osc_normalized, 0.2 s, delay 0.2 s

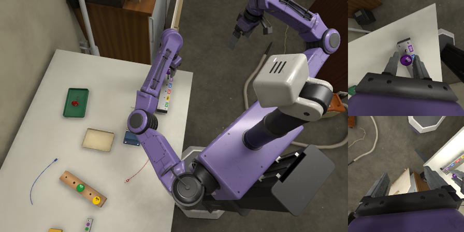R 367 -336 269, 0 0 -100, 0 100 0, 94. L 517 -74 104, 0 0 -100, -99 -15 0, 40. Base. Camera 110 334 949, 24 -30 -92, -66 -74 7

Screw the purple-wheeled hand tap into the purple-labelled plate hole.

[0.000, 0.000, 0.000, 0.000, 0.000, 0.000, -1.00, -0.004, 0.001, -0.001, 0.001, 0.000, 0.669, 0.16, 0.000, 0.000, 0.000]
